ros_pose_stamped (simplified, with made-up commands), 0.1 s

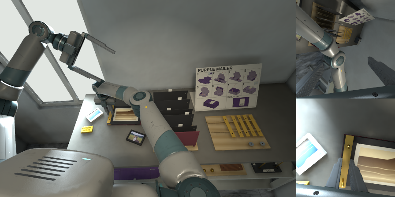R 725 94 33, 0 0 -100, -16 -99 0, 20. L 597 -3 513, -25 -80 -54, 35 -60 72, 126. Base. Camera 19 -142 907, 67 -3 -74, -12 -99 -6
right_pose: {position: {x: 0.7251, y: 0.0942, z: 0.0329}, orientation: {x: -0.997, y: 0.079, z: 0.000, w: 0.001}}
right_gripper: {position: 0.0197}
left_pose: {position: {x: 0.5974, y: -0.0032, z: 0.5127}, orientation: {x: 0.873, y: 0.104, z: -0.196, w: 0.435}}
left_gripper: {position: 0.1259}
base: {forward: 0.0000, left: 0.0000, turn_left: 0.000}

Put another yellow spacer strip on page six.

right_pose: {position: {x: 0.7249, y: 0.0950, z: 0.0321}, orientation: {x: -0.997, y: 0.079, z: 0.000, w: 0.001}}
right_gripper: {position: 0.0003}
left_pose: {position: {x: 0.5972, y: -0.0035, z: 0.5128}, orientation: {x: 0.873, y: 0.104, z: -0.196, w: 0.434}}
base: {forward: -0.0001, left: -0.0001, turn_left: 0.000}
